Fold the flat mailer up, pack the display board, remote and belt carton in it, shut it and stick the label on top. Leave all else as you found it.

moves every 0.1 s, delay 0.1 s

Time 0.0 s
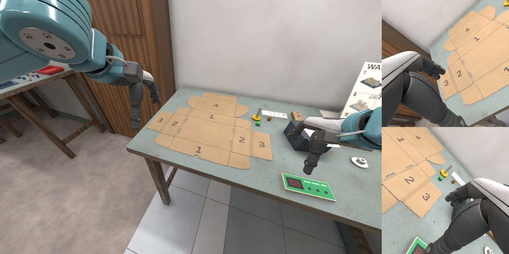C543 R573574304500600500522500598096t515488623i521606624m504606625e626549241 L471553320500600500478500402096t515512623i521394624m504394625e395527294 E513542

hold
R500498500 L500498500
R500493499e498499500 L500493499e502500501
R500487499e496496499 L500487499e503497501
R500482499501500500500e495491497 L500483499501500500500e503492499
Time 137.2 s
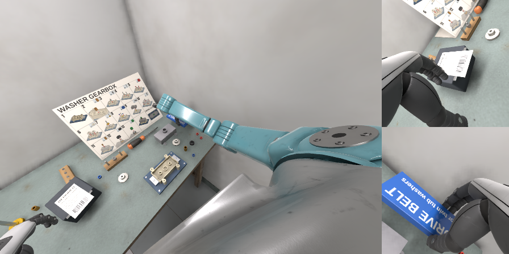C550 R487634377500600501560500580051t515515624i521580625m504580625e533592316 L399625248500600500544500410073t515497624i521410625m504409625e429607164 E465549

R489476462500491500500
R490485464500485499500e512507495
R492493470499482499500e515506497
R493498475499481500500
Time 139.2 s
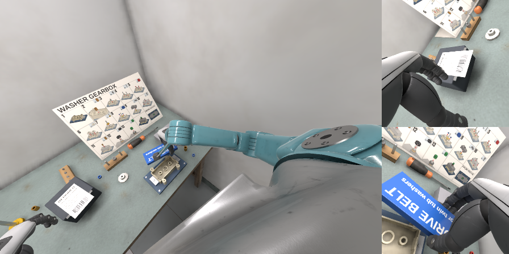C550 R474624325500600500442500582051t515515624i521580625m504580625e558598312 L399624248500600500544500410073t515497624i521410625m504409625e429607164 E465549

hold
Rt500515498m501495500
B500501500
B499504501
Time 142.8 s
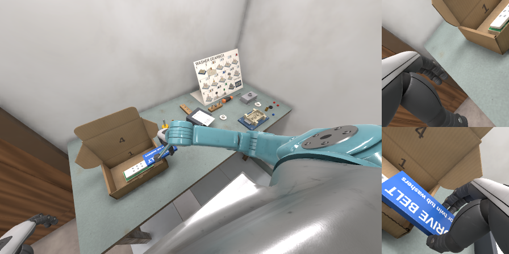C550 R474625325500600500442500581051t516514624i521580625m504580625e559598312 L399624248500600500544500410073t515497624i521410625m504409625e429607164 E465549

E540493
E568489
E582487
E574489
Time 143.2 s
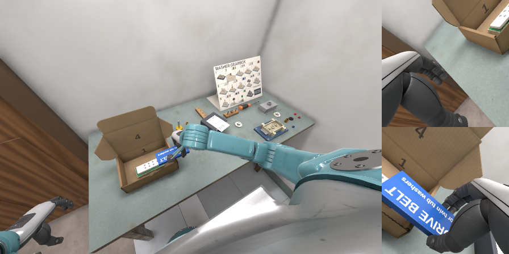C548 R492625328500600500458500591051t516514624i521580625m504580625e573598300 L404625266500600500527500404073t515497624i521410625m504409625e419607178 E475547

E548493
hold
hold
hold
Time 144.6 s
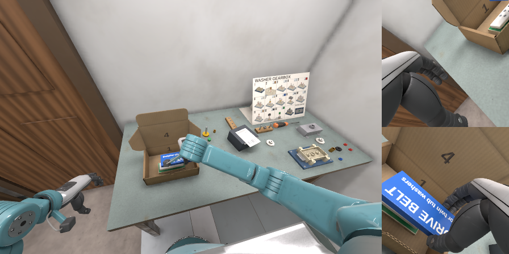C546 R488632330501600500478500598051t516514624i521580625m504580625e560602287 L415626285500600500505500400073t515497624i521410625m504409625e410608196 E488545

R490536506
R498534502
R501526500t500511499i500493499m500496499
R501514500t500504500i500498500m500499500
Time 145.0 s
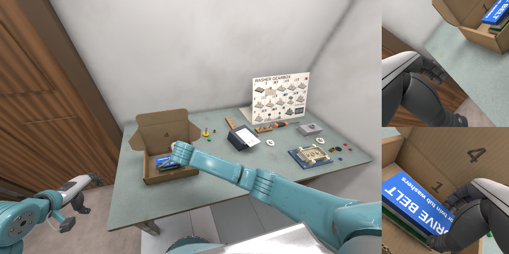C546 R483644333500600500477501597051t516514624i521580625m504580625e558603285 L415626285500600500505500400073t515497624i521410625m504409625e410608196 E488545

Rt500499500i500501500m500501500
Rt500499500i500501500m500501500
Rt500499500i500502500m500502500
Rt500498500i500502500m500503500
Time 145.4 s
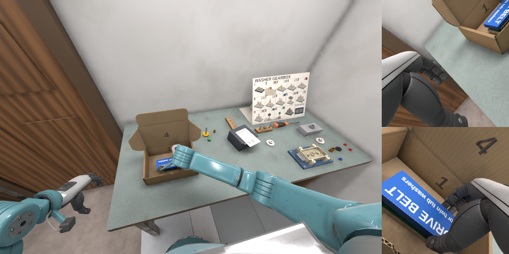C546 R484647333500600500477500597054t516512624i522581625m504581625e558604284 L415626285500600500505500400073t515497624i521410625m504409625e410608196 E488545

Rt500494500i500505500m500505500
Rt500490500i500510500m500509500
Ri500508500
hold
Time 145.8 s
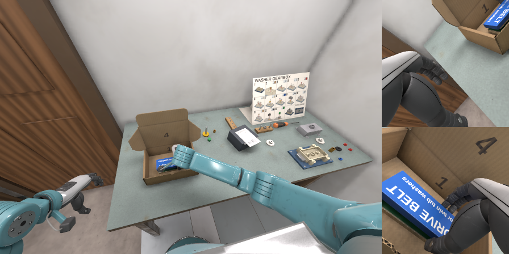C546 R484647333500600500477500597070t515505624i522590625m504589625e559604284 L415626285500600500505500400073t515497624i521410625m504409625e410608196 E488545

hold
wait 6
R500499501
hold
hold
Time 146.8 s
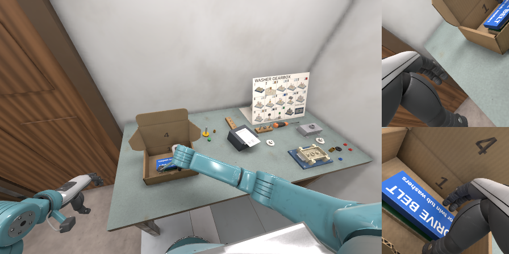C546 R484647333500600500477500597075t516502624i522592625m504592625e559604284 L415626285500600500505500400073t515497624i521410625m504409625e410608196 E488545

hold
R501479498t500495500i499505500m500505500
R501457496502500500500t500493500i499507500m500507500
R502450495506498502500i500505500e506493510
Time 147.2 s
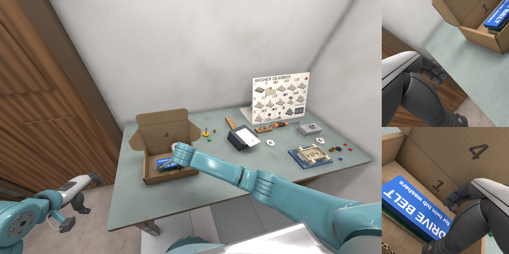C546 R484638332500600501478499597084t515497624i521596625m504596625e559603285 L415626285500600500505500400073t515497624i521410625m504409625e410608196 E488545

R502455494511496503500e512494507
R503463495514495504500e515497503
R503470495516495505500e517500499
R503476495516495506500e518501496
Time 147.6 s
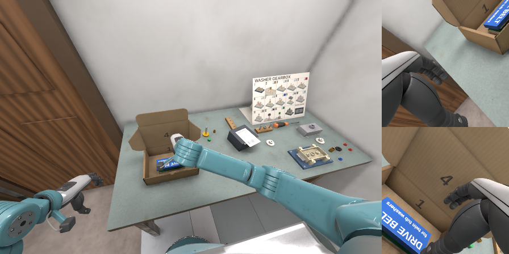C546 R485623331494598517473482594089t515495624i521598625m504598625e563601287 L415626285500600500505500400073t515497624i521410625m504409625e410608196 E488545

R503478495516495506500e518500496
R503478497516495505500
R501478498516495505500
R499478500517496506500
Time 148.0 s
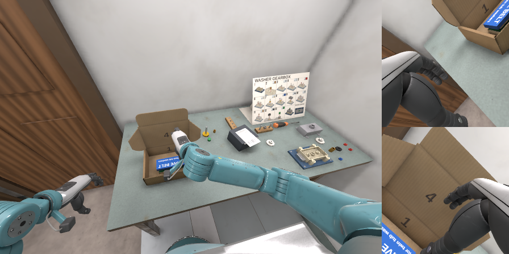C546 R486612330484590540468457585089t515495624i521598625m504598625e571602286 L415626285500600500505500400073t515497624i521410625m504409625e410608196 E488545

R498478502517497506500
R496478506517498506500
R494479510517499506500
R491479514517500506500e497498503
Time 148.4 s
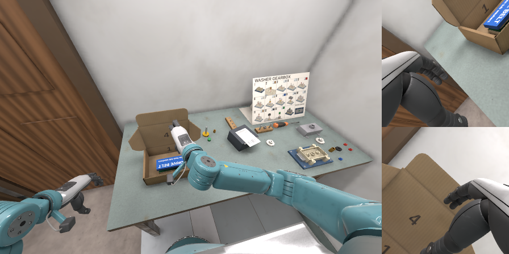C546 R484601333473574562471432568089t515495624i521598625m504598625e575602284 L415626285500600500505500400073t515497624i521410625m504409625e410608196 E488545

R488478518517501507500e491498506
R486478521517502507500e486499506
R485481524516503507500e483499506
R485491532514502506500
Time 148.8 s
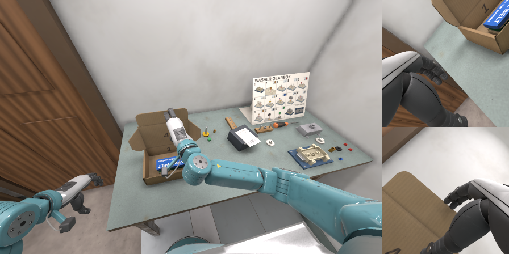C546 R478591343469553579480415550089t515495624i521598625m504598625e570601287 L415626285500600500505500400073t515497624i521410625m504409625e410608196 E488545

R487503537512501505500
R492507525507500503500
hold
R500500500
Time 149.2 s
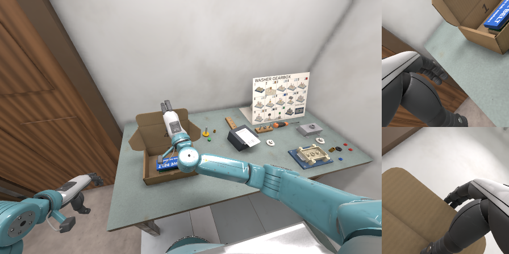C546 R474592353467543584485410540089t515495624i521598625m504598625e565601288 L415626285500600500505500400073t515497624i521410625m504409625e410608196 E488545

hold
hold
hold
R500505501502501500500
R500509502504501501500
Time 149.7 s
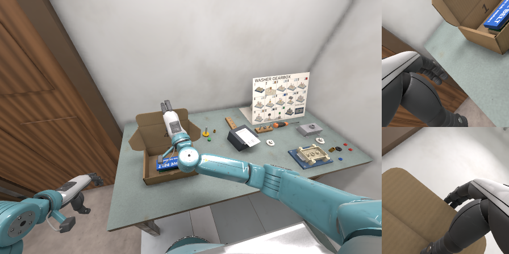C546 R474593354468542585485409539089t515495624i521598625m504598625e565601288 L415626285500600500505500400073t515497624i521410625m504409625e410608196 E488545

R499511502504500502500
R500511501505500502500
R501509498509500503500
R501506496513500505500
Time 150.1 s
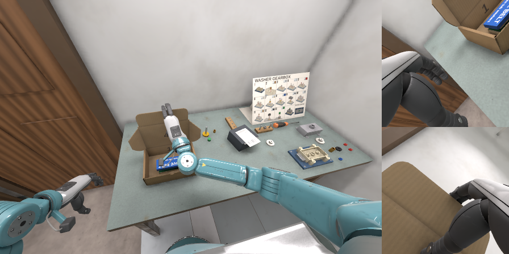C546 R474596354467532589488405530089t515495624i521599625m504598625e564602286 L415626285500600500505500400073t515497624i521410625m504409625e410608196 E488545

R500506494515500506500
R500507494516500506500
R500508493517500506500
R501509492516500505500i499495501
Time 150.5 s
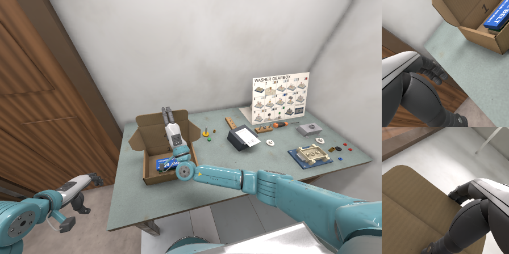C546 R474597351465508593497400508091t514495624i522603624m504599625e560603285 L415626285500600500505500400073t515497624i521410625m504409625e410608197 E488545

R502514488509500503500i499493502
R503519485502500501500i499492502
R504524483494500498500i500488503
R505529483488500495500i500483505m500494501
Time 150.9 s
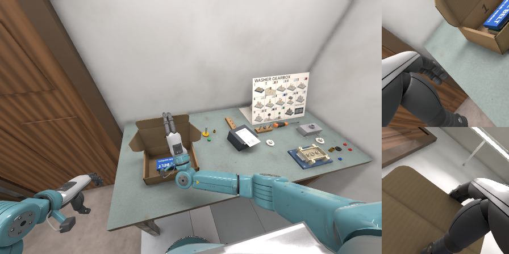C546 R475601345464502593500400502096t515495624i521613621m504606624e560605283 L415626285500600500505500400073t515497624i521410625m504409625e410608197 E488545

R506532485484500493500i500477506m500490501e516507487
R505527488483500493500i499475506m500489501
R505518488483500493500i499482503
R505514488483500493500
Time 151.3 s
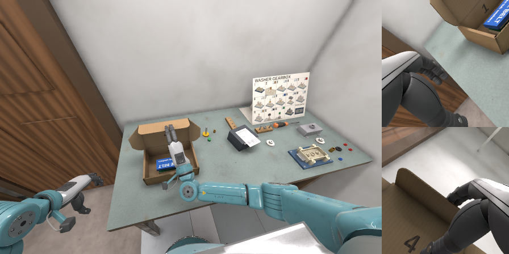C546 R477612338465526590491403524085t515495624i521594626m504596625e567608277 L415626285500600500505500400073t515497624i521410625m504409625e410608196 E488545

R504514491483501493500i500491501m501500500
R503514495484501494500i500494501m500503500
R502510497490500496500i500496500
Ri500497500
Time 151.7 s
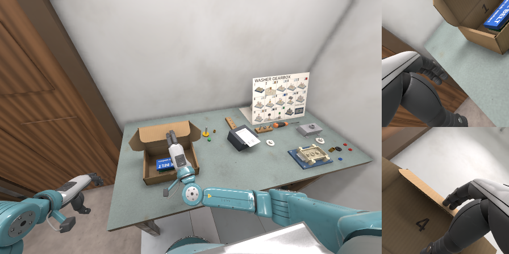C546 R479617335468545583484411542086t516495624i521593627m504598625e570609273 L415626285500600500505500400073t515497624i521410625m504409625e410608196 E488545

R501503500498500499500i499497500m500501500
Ri499498500m500501500
Ri499499500
R502500499498500499500i500499500 L500500502t500495500i500503500m500503500
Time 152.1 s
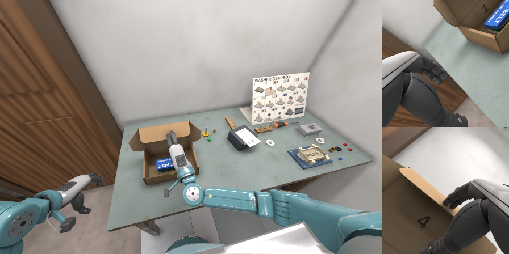C546 R479617334468546583484411543087t516495624i521595626m504599625e570609273 L415626285500600500505500400073t515497624i521410625m504409625e410608196 E488545

R508489485493499497500i500499500 L501497513500502500500i500502500m500501500
R516477471487498495500t500503500i500497500m500497500e523498493 L502493524500505500500t500492500i500505500m500503500
R521475470484497493500t500509500i500501500m500492500e525495497 L502491529500506500500t500499500i500501500m501500500
R523480477483497492500t500512500m500488500e523493501 L502491530500506500500t500495500i500504500m500503500
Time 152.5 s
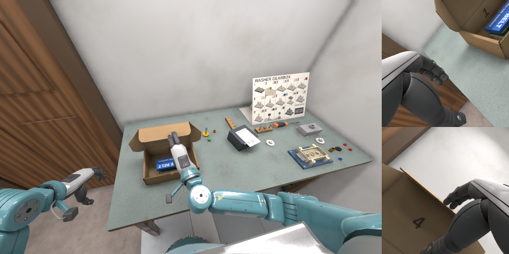C546 R483611326469558576478418553084t516497624i521595626m504598625e576609271 L415624292500600500501500400063t515491624i521414625m504412625e408609203 E488545

R524489488483496492500t499501500i500499500m500499500e522490507 L502491530500506500500t500502500i500501500
R524496498484496492500t500505500i500491500m500499500e523485512 L502491530500506500500
R525501504484496492500t500507500i500489500m500499500 L502491530500506500500i500499500
R525502507483496492500t500504500i500499500m500495500 L502491530501506500500
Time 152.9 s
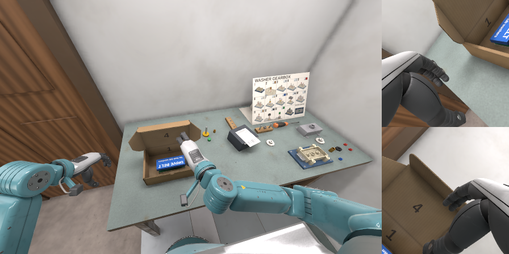C546 R494608321474577558466437570071t515505625i521590626m504592625e585605274 L416620305500600499492499400063t515492624i521415625m504414625e405608218 E488545

R525504507483495491500t500501500i500498500m500495500 L502492530501505500500
R525504507484495491500t500502500m500499500 L502492530500505500500
R525504507484496491500t500508500i500494500m500499500 L502491530500506500500
R526504508483495491500t500499500i500499500m500499500 L502491530501506500500
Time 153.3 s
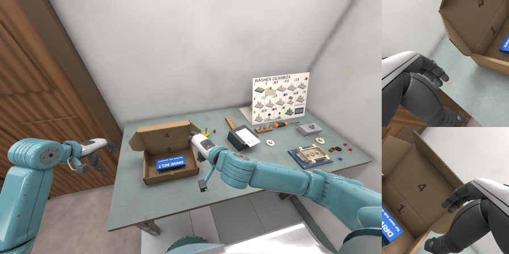C546 R506610324483593533453463580061t515511625i521586626m504588625e597592282 L417616319500600499482499402063t515493624i521414625m504414625e403604235 E488545

R528504509484494491500 L502492530501506499500
R531504511485493492500 L503492529500506499500
R534504514486491492500 L505492527499507498500
R534503519487489492500 L508493524499507495500
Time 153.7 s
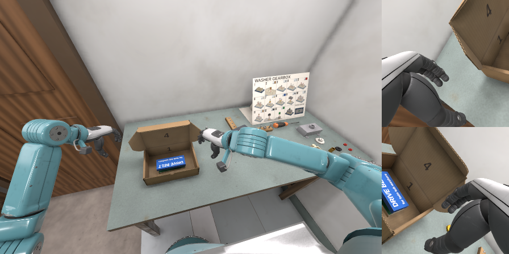C546 R520612328494599510441488580063t515508625i521586626m504587625e608579285 L418613332501600499473499404063t515493624i521414625m504414625e404598248 E488545

R525501532491490494500 L509495519499507493500
R512499544494493496500 L510497514498507493500
R500498551 L510498510497507493500
R491498551498498500500 L511499507497506492500
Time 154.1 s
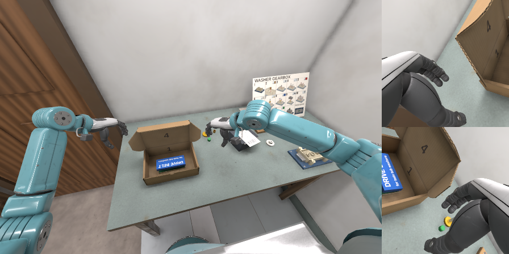C546 R527612345500600500432500574064t515508625i521586626m504587625e606573291 L423611338511599495463499407063t515493624i521414625m504414625e406594256 E488545

R483498544496496503500 L511500505497506491500
R478498535493494506500 L512500504497506491500
R476498521491492509500 L512500505497506492500
R477499508490490511500 L511500505497506492500
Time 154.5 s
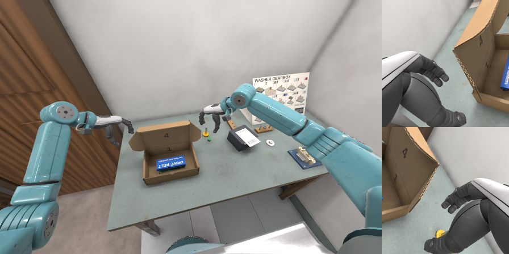C546 R519611359494599492427501569064t515508625i521586626m504587625e595574299 L428611340522597489455500411063t515493624i521414625m504414625e408593259 E488545

R479500501490490511500 L511500505497506492500
R479501499490490511500 L512500504497506492500
R478501499489490511500 L512500504497506492500
R479501498490490510500 L511501504497505492500
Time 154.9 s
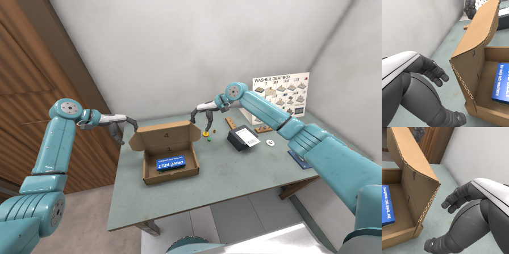C546 R508611359479594472417498555064t515508625i521586626m504587625e582576305 L434611342533592482446502416063t515493624i521414625m504414625e411589265 E488545

R487501499494494506500 L506501503498503495500
R496501499498498502500
R500500500 L501499500
hold
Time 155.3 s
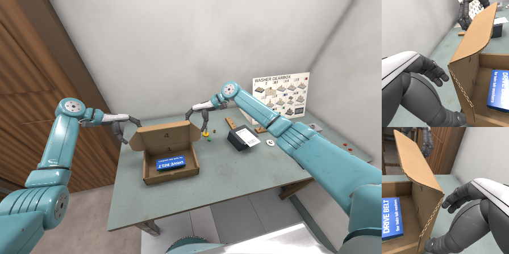C546 R504611358476591465414496550064t515508625i521586626m504587625e577576306 L436611343537591479444503417063t515493624i521414625m504414625e412588267 E488545

hold
R500500500
hold
R496501496500504500500t500504500i500496500m500496500 L506501498501497499500t500498500i500501500
R488502488501510502500i500498500m500499500e515507492 L516502495502490498500t500494500i500503500m500501500
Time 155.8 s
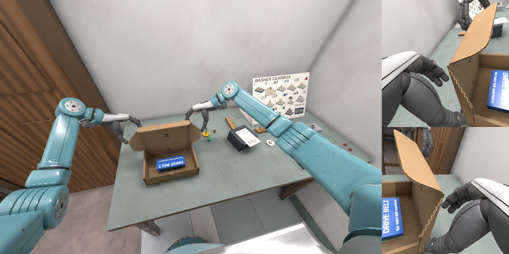C546 R504611358475591466415496552062t515508625i521585626m504586625e578576305 L437611342538590480446504416063t515492624i521414625m504414625e412589266 E488545

R485503482502514505500t500501500i500500499m500498500 L522503490504486496500t500497500m500502500
R489504479503514509500t500504500i500496500m500495500 L519504486507486493500t500495500i500505500m500505500
R493505479504513513500i500495500 L514505484509487491500t501495500i500505500m500505500
R495506480505511514500i500495500m500495500 L512506484510489490500i501500500m500505500e508528460
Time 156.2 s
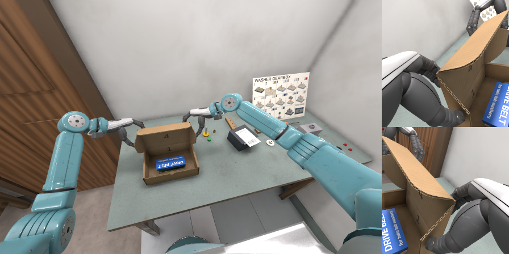C546 R498612350459588476428484568055t514511625i521581625m504581625e588583297 L445612338548588497465516408054t514488624i521419625m504418625e417602253 E488545

R498507480505507515500t501504500i500501500m500496500 L510507484511494488500t501496500i500499500m500505500e505522461
R502509481505500516500t501504500 L505509483512500488500t501499500i500501500m501500500
R504511483507495516500i500496500m500499500 L502511483513505489500t501496500i500505500m501500500
R505513485509493515500t501503500i500492500 L502513484514507490500t501495500i500506500
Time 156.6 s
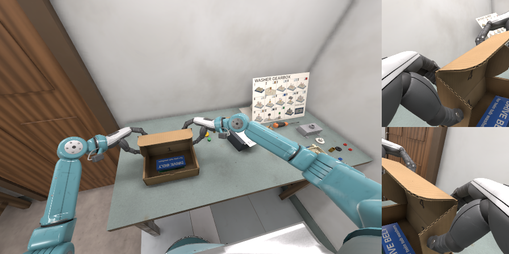C546 R498615343439578485436463567051t514514624i521582626m504577625e596590286 L448615331562578513471538412051t514486624i521419625m505421625e419610238 E488545

R505515486509491514500t501505499i500491499m500498499 L502515484513509491500t501494500i500506500m500502500
R506516487509489512500t501506499 L501515485513510493500t501494500i500506500
R506516488509488511500t501502500i500498500m500499500 L500516487512512494500t501498500i500502500m500501500
R505516489508487510500t500498501i500502501m500501501 L500516488512513494500t500502500i500499500m500499500e493498502
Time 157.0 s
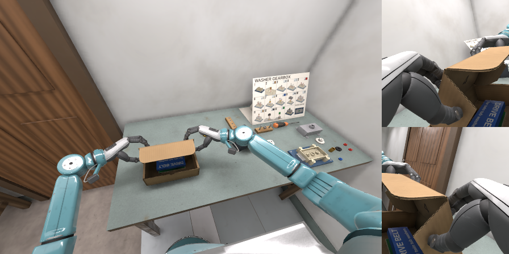C546 R500620338429568485436445554046t514516624i521578625m504575625e594597278 L449620326571568518466555424046t515483624i521421626m505422625e421612233 E488545

R504517489508488510500t500497501i500503501m500503501 L500517489511512494500t500503500i500497500m500497500e492497502
R504519489507491510500t500496500i500503500m500503500 L500519488510508495500t500504500i500497500m500497500
R503516491505495508500m500503500 L500515490508505496500
L501508495m500499500
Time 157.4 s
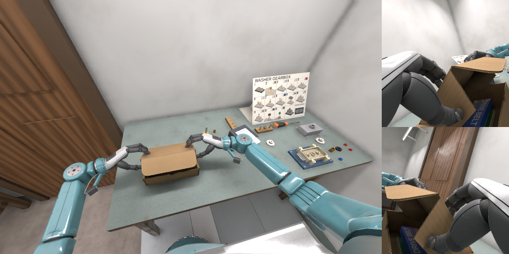C546 R502628333421558480439430537054t514512624i521583626m504579625e585605273 L449628320579558517461570440054t514487624i521417626m505419625e420612233 E488545

R500502498
Li500502500
L500500500
R507492500t501500500 L500501499500501499500m500499500
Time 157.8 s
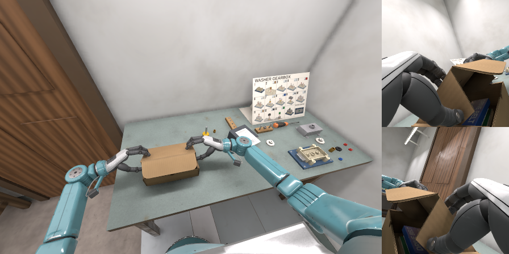C546 R502628332421558480439430537056t513511624i521583626m504580625e585605273 L449628320580558517461571441054t514487624i521417626m505419625e420612234 E488545

R519478500 L500504498502502499500
R519466493501501500500t501501500i500499500m500502500 L500506496503503498500
R504462481500501499500e530489487 L501507495503504498500
R487468474500504496500t501505500i500496500m500497500e527489487 L500506496502503499500
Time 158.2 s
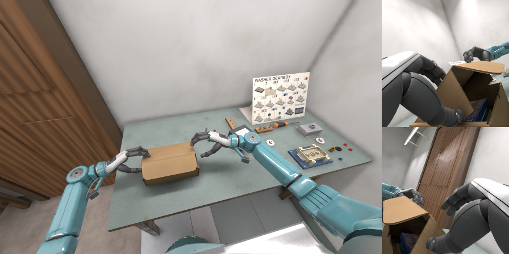C546 R507616329421559482439430537055t514511624i521582626m504581625e595601270 L449630319582555516461574445056t514487624i521416626m505418625e420611235 E488545

R477481475501509492500i500496500e524489490 L500503498501502500500i500503499
R475493480501512491500t501503500i500499500m500499500e520487497 Li500504499
R478499486501512492500t500507499i500496499m500498499e516485506 Lt500502500m500501500
R481501489501511493500t500501500i500498500m500499500e511484512 Li501505500m500502500
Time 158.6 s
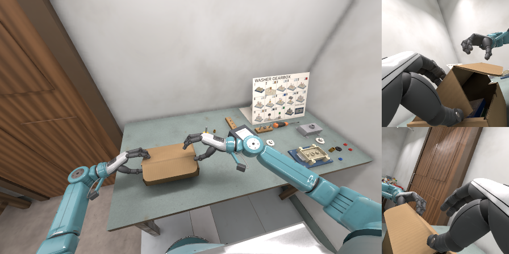C546 R498612320428569494437438546047t515517624i521578626m504578625e604596269 L449631319582555515460575447055t514486624i521416625m505417625e420611236 E488545

R482501489501509494500e502495507
R483500490501508494500e491510496 Lt500503500m501502500
R483501492501509494500e479524485
R482502492501510493500
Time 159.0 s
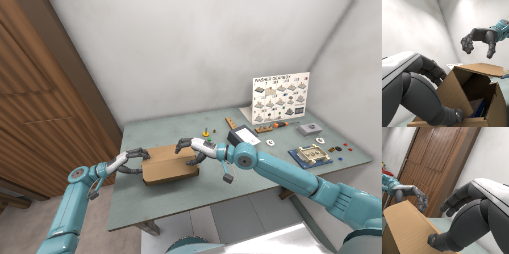C546 R491612316434575504438442553045t515517624i521577626m504577625e600599268 L449631319582555515460575446054t515486624i522417625m505418625e420611236 E488545

R479504491501512491500 Lt500503500i500504501
R478507492501514490500 Lm500501500
R479511496502513491500 Lt500504500
R484515502501509493500
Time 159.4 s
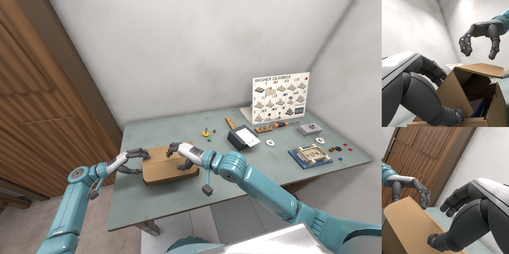C546 R482615313446582516441449563046t515517624i521577626m504577625e581612256 L449631319582555515460575447054t515487624i521417626m505418625e420611236 E488545

R491520510
R495522516501501499500 Lt499504500i499504500
R496521519
R497516516 L501502500497500502500t501499500i500502499m499501500
